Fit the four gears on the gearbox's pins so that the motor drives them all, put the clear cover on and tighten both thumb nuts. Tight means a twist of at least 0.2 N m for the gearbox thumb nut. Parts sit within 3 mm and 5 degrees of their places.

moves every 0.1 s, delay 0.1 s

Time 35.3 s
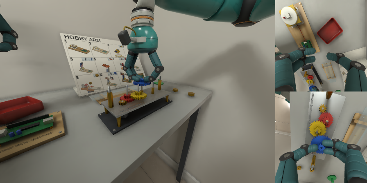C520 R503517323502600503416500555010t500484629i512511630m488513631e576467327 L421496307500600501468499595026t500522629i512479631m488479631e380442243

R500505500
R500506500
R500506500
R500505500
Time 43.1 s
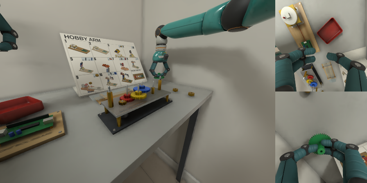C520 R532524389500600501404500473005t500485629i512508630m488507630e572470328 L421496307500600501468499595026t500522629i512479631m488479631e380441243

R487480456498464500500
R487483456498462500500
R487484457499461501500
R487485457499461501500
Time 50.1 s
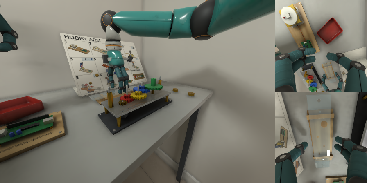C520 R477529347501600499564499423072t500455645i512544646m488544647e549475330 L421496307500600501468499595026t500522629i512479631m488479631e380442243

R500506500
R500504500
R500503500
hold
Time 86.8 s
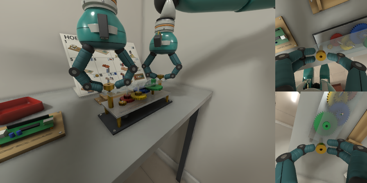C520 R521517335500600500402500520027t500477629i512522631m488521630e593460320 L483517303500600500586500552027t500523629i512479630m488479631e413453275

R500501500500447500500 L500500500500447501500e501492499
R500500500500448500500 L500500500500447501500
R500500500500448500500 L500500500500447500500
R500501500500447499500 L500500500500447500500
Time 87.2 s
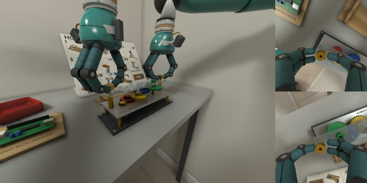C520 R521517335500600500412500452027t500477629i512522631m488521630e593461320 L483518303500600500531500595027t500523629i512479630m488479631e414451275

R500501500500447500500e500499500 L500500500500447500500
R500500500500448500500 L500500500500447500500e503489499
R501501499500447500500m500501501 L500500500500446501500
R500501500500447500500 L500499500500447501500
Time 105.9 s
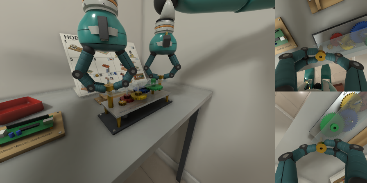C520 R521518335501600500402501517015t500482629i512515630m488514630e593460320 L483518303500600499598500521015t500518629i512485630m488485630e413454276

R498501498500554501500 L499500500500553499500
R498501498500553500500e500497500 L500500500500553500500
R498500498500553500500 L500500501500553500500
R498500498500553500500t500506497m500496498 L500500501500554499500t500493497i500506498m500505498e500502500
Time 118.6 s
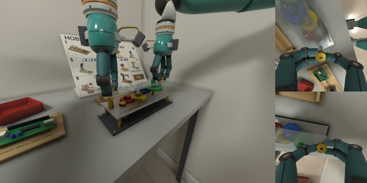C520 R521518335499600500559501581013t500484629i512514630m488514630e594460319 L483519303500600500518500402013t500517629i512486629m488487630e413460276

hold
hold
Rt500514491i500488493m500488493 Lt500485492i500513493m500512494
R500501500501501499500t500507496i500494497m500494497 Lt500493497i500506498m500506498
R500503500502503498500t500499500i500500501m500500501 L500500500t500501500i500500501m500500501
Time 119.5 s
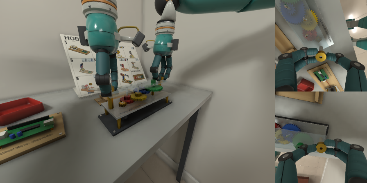C520 R521519335500600501560500580017t500482629i512517631m488517630e594460319 L483519303500600501517501402020t500520629i512483630m488483630e413460276

Rt500482501i500516500m500514500 Lt500516501i500484500m500482500
Rt500480501i500512500 Lt500517501i500487500m500486500
Rt500480502 Lt500514502i500493501m500493501
Rt500481502
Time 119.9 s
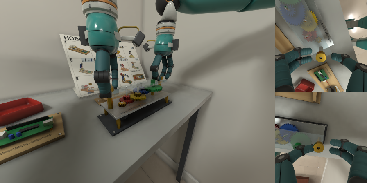C520 R522518336499600501561500580038t500474628i512530631m488529631e594460319 L483519303500600500517500401048t500535630i512470630m488469630e412460276

Rt500482503 Lt500498500
Rt500485503m500501500 Lt500493499i500499501m500501500
R498507497501501498500t500489503
R498507497t500491504
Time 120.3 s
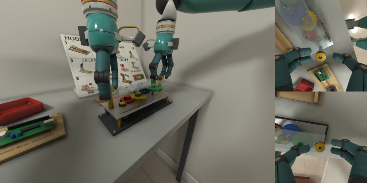C520 R521518336499600500561501579049t500464627i512531631m488531630e594460319 L483519303500600501517501401049t500535630i512470630m488468631e413460276

Rt500494504 L499500501t500498500
Rt500496504 Lt500499500
R498507498t500497504 Li500498501
Rt500498504 L500499500
R499502499t500498504 L500495501
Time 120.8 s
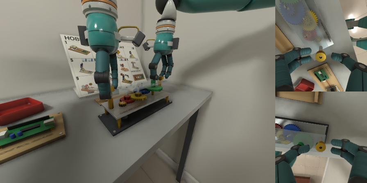C520 R521518335499600500561501579049t500465627i512531631m488531630e594460319 L483519303500600501517501401046t500533630i512469630m488469631e413460276

R499496499t500499504 L500489501
R500485496 L499481498i500501500
R502474493t500501501 L497474493
R505468488t500503499 L495471486
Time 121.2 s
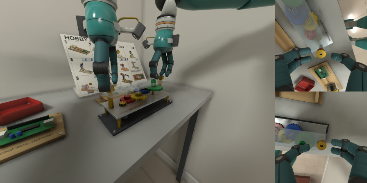C520 R521514334500600500561500579049t500464631i512531631m488531630e594458319 L483514302500600501517501401047t500532630i512468631m488469631e413457275

R507466482 L494470481
R507469481 L493473481
R506476484t500501499 L494478483
R505483488 L496484487
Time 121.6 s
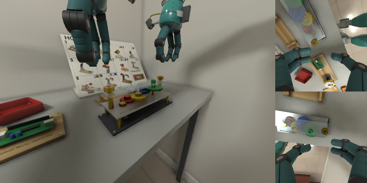C520 R524499327500600502561498579047t500467630i512531631m488531630e597451316 L480500294500600501517501401046t500532630i512469631m488469631e408449272

R504488492 L497489491
R502493495 L498494495
L499498498
hold
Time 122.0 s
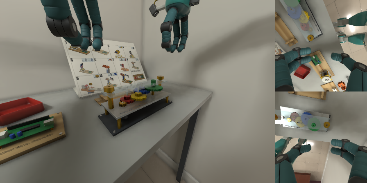C520 R526495323501600502561498579046t500468629i512531631m488531630e598450315 L479496291500600501517501401046t500532630i512469631m488469631e407447271

hold
R499504503499489500500t500504500i500495500m500495500
R498506506499478500500
R498506506500471500500t500506500i500495500m500495500
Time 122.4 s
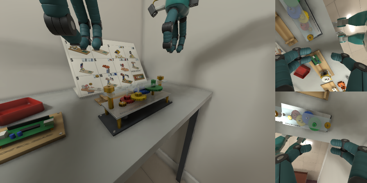C520 R525496324501600501552499586043t500469629i512529631m488529630e598450315 L479496291500600501517501401046t500532630i512469631m488469631e407447271

R498505504500467500500t500503500i500499500m500499500e500502501
R499504503500465500500t500507497i500496498m500496498
R499503503500464501500t500500499i500499500m500499500
R499503502500463501500t500504499i500495499m500495499
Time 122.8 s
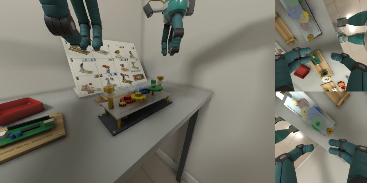C520 R524498326500600501497499600032t500476628i512524630m488524629e597452316 L479496291500600501517501401046t500532630i512469631m488469631e407447271

R499503502500462500500t500499501i500500501m500500501
R499503503500462500500t500499502i500501501m500501501
R499503503500462500500t500498501
R499503502500462500500e498501501
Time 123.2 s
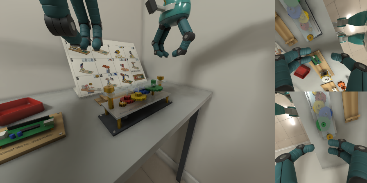C520 R524499327499600500449499586032t500475629i512524630m488524630e597454316 L479496291500600501517500401046t500532630i512469631m488469631e407447271

R499503502500462500500
R499503503500461500500
R500504503500462500500
R500503502500462500500
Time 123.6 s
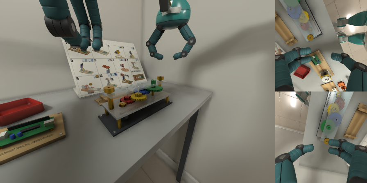C520 R524500328499600500410499543034t500474629i512525631m488525631e596456317 L479496291500600501517500401046t500532630i512469631m488469631e407447271

R499503502500462500500
R499503503500462500500
R499503503501462500500
R499503502501462500500e498500501
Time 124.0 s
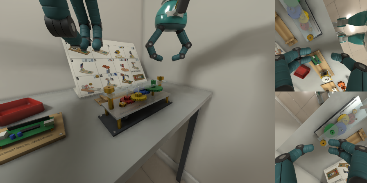C520 R523502329499600500401499487034t500474629i512525631m488525631e596458318 L479496291500600500517500401046t500532630i512469631m488469631e407447271

R499503502500462500500
R499502502500462500500
R499503502500461500500
R499503503500462500500
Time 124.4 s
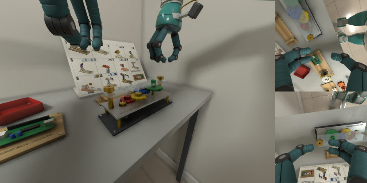C520 R523502330500600500425500434034t500474629i512525631m488525631e595459318 L479496291500600501517500401046t500532630i512469631m488469631e407447271

R499503503500462500500
R499503502500462500500
R499503502500462500500
R499503503501462500500e498501501
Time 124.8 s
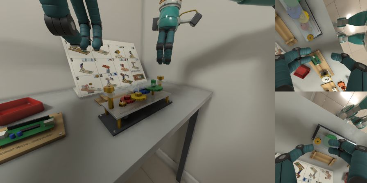C520 R522504331500600499473499404034t500474629i512525631m488525631e594461319 L479496291500600501517500401046t500532630i512469631m488469631e407447271

R499503503501462500500
R500502502500463500500
R499503502500463500500
R499504503500464500500
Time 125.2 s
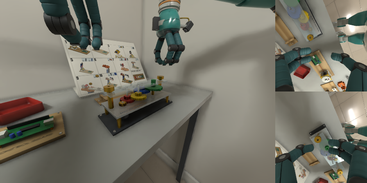C520 R522505333500600500530500405034t500474629i512525631m488525631e594462319 L479496291500600501517500401046t500532630i512469631m488469631e407447271

R499505504500465500500
R498505505500470500500
R498506505500477500500
R499504503500487500500
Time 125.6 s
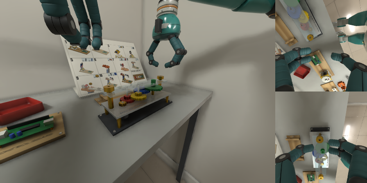C520 R521507334500600500571500430034t500474629i512525631m488525631e593464320 L479496291500600501517500401046t500532630i512469631m488469631e407447271

hold
hold
R499505500
R499510500
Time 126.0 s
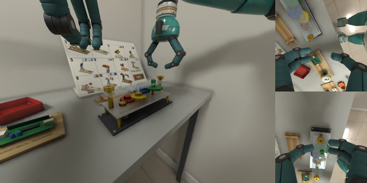C520 R521508335500600500576500435034t500474629i512525631m488525631e592465320 L479496291500600501517500401046t500532630i512469631m488469631e407447271

R499513500500500501500
R500514500
R500514500e501502499
R500511500
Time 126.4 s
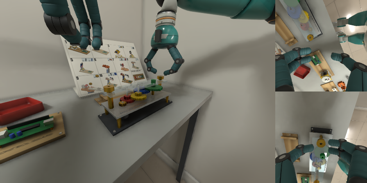C520 R521514335499600500576500435034t500474629i512525631m488525631e593467320 L479496291500600500517500401046t500532630i512469631m488469631e407447271

R500508500
R500506500
R500504500
R500503500
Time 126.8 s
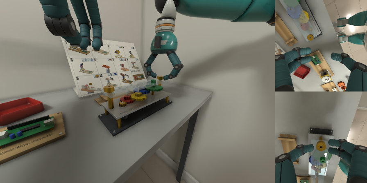C520 R521517335499600500576500435034t500474629i512525631m488525631e593468320 L479496291500600500517500401046t500532630i512469631m488469631e407447271

hold
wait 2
Rt500506500i500492500m500492500
Ri500490500m500489500
Ri500495500m500495500
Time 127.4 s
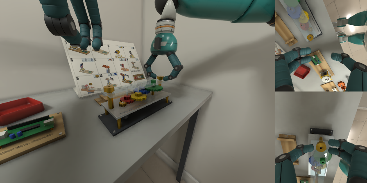C520 R521518335499600500576500435028t500477629i512522631m488522631e594469320 L479496291500600500517500401046t500532630i512469631m488469631e407447271

Rt500503500i500495500m500495500
Rt500497500i500499500m500499500
Rt500501498i500496498m500496498
Rt500508495i500492496m500492496
Rt500512493i500490494m500490494
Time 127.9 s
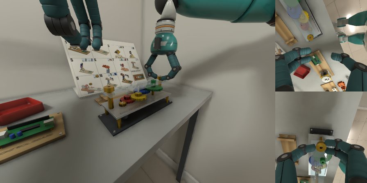C520 R521518335499600500576500435020t500478629i512516631m488515630e594469320 L479496291500600501517500401046t500532630i512469631m488469631e407447271

Rt500508496i500493496m500494497
hold
R500499500500502500500t500509497i500491497m500492497
R500499500500506500500t500508497
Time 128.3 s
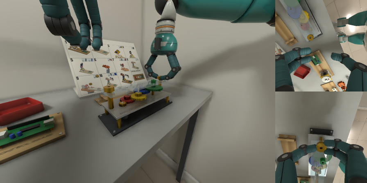C520 R521518335499600500576500435015t500481628i512514629m488513629e594469320 L479496291500600500517500401046t500532630i512469631m488469631e407447271

R500499500500518500500
R500499500500535500500t500507497i500492497m500493497
R500500500500546499500t500506498i500493498m500494498
R500500500500549499500t500505498i500494498m500495498
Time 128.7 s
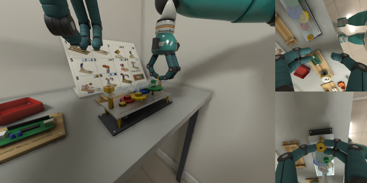C520 R521518335499600500554500416015t500481628i512514630m488512630e594469320 L479496291500600500517500401046t500532630i512469631m488469631e407447271

R500500500500550500500e500497500
R500500500500550500500t500505498i500495497m500496498
R500500500500549500500t500504498
R500500500500550500500t500503499i500496498m500497499
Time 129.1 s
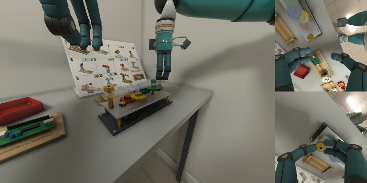C520 R521518335500600500473500404015t500481629i512514631m488512630e593468320 L479496291500600500517500401046t500532630i512469631m488469631e407447271

R500500500500550500500
R501500500500550500500m500498499e499497500
R501500500500549500500i500497499
R500500500500550500500
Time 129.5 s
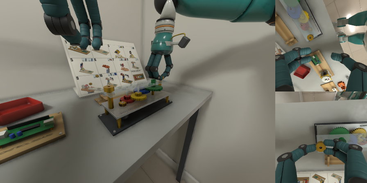C520 R521518335500600500419500441016t500480629i512513631m488513631e593468320 L479496291500600501517500401046t500532630i512469631m488469631e407447271

R500500500500539500500
R500500499500518500500i500497498
R500500499500504500500
hold
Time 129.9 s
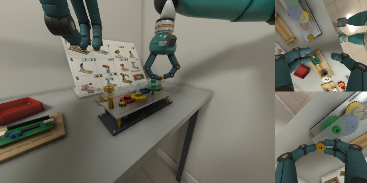C520 R521518335500600500400500490016t500480629i512514631m488513631e593468320 L479496291500600500517500401046t500532630i512469631m488469631e407447271

hold
R500500500500504500500t500508497i500494497m500493497
R500500500500511500500t500513493i500489494m500489494
R500500499500521500500t500515491i500487493m500487493
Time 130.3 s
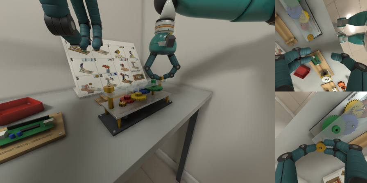C520 R521518335500600500400501496015t500481629i512513631m488513630e593468320 L479496291500600500517500401046t500532630i512469631m488469631e407447271

R500500499500529500500t500512493i500490494m500490494
R500500499500533500500t500512493i500490494m500490494e499496500
R500500499500533500500t500514492i500488494m500488494
R500500499500530500500t500516491i500487493m500487493
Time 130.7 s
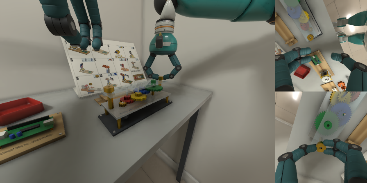C520 R521518335501600500408501538014t500482629i512512630m488512630e593468320 L479496291500600501517501401046t500532630i512469631m488469631e407447271

R500500499500526500500t500516490i500486492m500486492
R500500499500524500500
R500500499500523500500
R500499499500523500500
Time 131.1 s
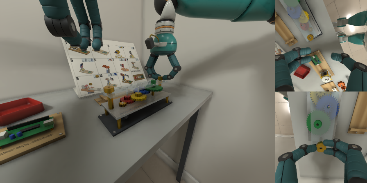C520 R521518335500600500430500571013t500482628i512512630m488512630e593468320 L479496291500600500517500401046t500532630i512469631m488469631e407447271

R500499499500524500500
R500500499500524500500
R500500499500522500500
R500499500500517500500
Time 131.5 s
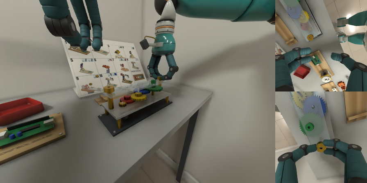C520 R521518335500600500462500592013t500482628i512512630m488512630e593468320 L479496291500600500517500401046t500532630i512469631m488469631e407447271

R500499500500512499500
R500499499500509499500
R499500499500508500500
R500500500500500500500
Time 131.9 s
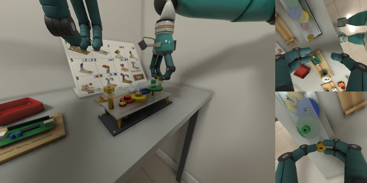C520 R521518335500600499475501597013t500482629i512512630m488513630e593468320 L479496291500600500517500401046t500532630i512469631m488469631e407447271

hold
hold
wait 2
R500500500500501500500
R500502500500505500500
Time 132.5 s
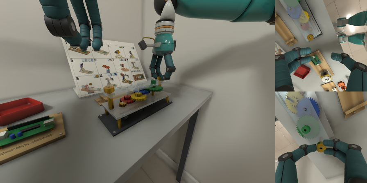C520 R521518335501600500472501596013t500482629i512512630m488513630e593468320 L479496291500600500517500401046t500532630i512469631m488469631e407447271

R500503499500508500500
Ri500488493
hold
hold
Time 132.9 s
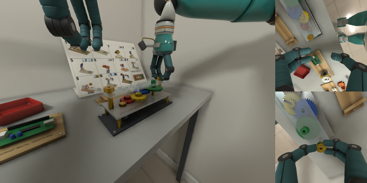C520 R521518335500600500478500598013t500482628i512512630m488513630e593468320 L479496291500600501517500401046t500532630i512469631m488469631e407447271

R500500500500500500500
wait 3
R500501500t500510495i500492497m500491496
R500502500500502500500t500502499i500498499m500498499
Rt500499500i500501500m500501500
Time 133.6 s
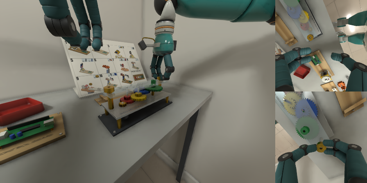C520 R521518335500600500478500597013t500482628i512512630m488513630e593468320 L479496291500600500517500401046t500532630i512469631m488469631e407447271

R501503499t500498500i500502500m500502500
Rt500497500i500504500m500503500
R501502500499501499500t500494501i500508500m500507500
Rt500486501i500517500m500517500
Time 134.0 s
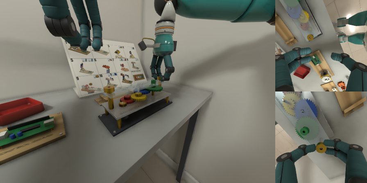C520 R521519335500600500479500598019t500479629i512514630m488516630e593468320 L479496291500600500517500401046t500532630i512469631m488469631e407447271

Rt500488501i500521500m500515500
Rt500489501i500519500m500510500
Rt500493501i500514500m500503500
Rt500498502i500503501
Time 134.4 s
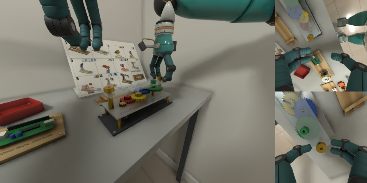C520 R521519335501600499480501598047t500467629i512533630m488531630e593468320 L479496291500600501517500401046t500532630i512469631m488469631e407447271

R500500500t500503502i500493500m500497499
Rt500507501i500488499m500494499
Rt500508499i500489498m500494498
Rt500499500i500499501m500502501
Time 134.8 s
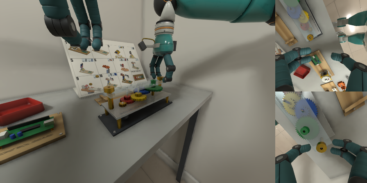C520 R521518335501600499480501598046t500468630i512532630m488529630e593468320 L479496291500600501517501401046t500532630i512469631m488469631e407447271

R500500500
R500497500t500495500
R500491500
R500484499t500500499
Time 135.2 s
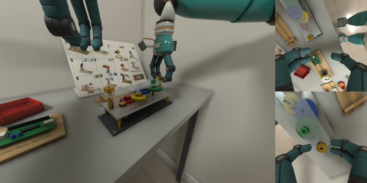C520 R521518335501600499480501598045t500468630i512530630m488530631e593468320 L479496291500600500517500401046t500532630i512469631m488469631e407447271

R502475495t500501500
R504470490
R506467484
R507468481
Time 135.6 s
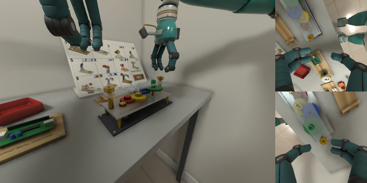C520 R522508333501600500479501598046t500468629i512531631m488531631e594464320 L479496291500600500517500401046t500532630i512469631m488469631e407447271

R507473482500500500500
R506480486
R503486490
R502491494
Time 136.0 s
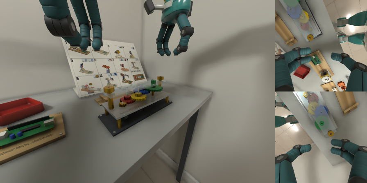C520 R525496325501600500479500598046t500468630i512531631m488531631e596458318 L479496291500600500517500401046t500532630i512469631m488469631e407447271

R501496497
hold
hold
hold
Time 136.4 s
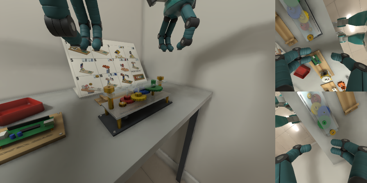C520 R526494323501600500479500598046t500468630i512531631m488531631e596457317 L479496291500600500517500401046t500532630i512469631m488469631e407447271

hold
hold
hold
hold
